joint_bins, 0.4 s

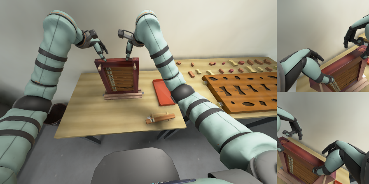R joints 70 12 -14 90 68 -121 93, 599 -1 1070, 1 39 -92, 100 -3 0, 33, tips 12 8 104, 13 70 105, 5 37 62. L joints 66 33 -17 95 84 -112 85, 602 108 1070, -1 -39 -92, -100 3 0, 36, tips 13 -6 105, 13 -73 106, 5 -36 67. Torso joints 228. Base. Camera 148 -8 1344, 59 -8 -80, -11 -99 2

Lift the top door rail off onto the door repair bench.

128 128 128 128 128 128 128 104 128 128 128 128 128 128 128 128 128 128 128 128 128 128 128 128 255 128 137 126 130 120 127 127 93 148 128 128 128 128
